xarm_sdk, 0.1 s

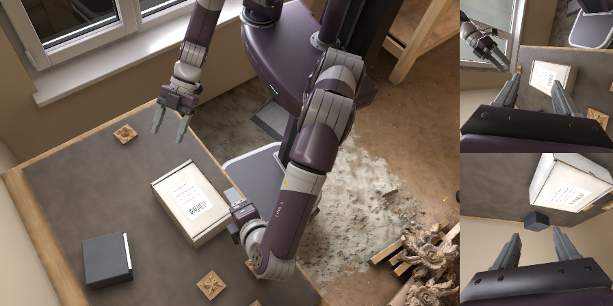R 478 69 238, 55 43 -71, -65 75 -5, 60. L 416 351 283, -9 -79 -60, -12 61 -79, 60. Base. Camera 627 662 1115, -27 -45 -85, -90 44 4
right.set_servo_cartesian([478.3, 68.8, 238.2, -176.1, 44.4, -136.3])
right.set_gripper_position(546)
left.set_servo_cartesian([416.2, 351.0, 283.0, -127.4, -9.0, -180.0])
left.set_gripper_position(539)
base.move(0.0, 0.0, 0.0)

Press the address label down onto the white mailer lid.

right.set_servo_cartesian([479.5, 42.7, 248.4, -175.9, 44.3, -136.3])
left.set_servo_cartesian([415.3, 350.9, 283.2, -127.3, -9.0, -180.0])
base.move(-0.1, 0.0, 0.0)
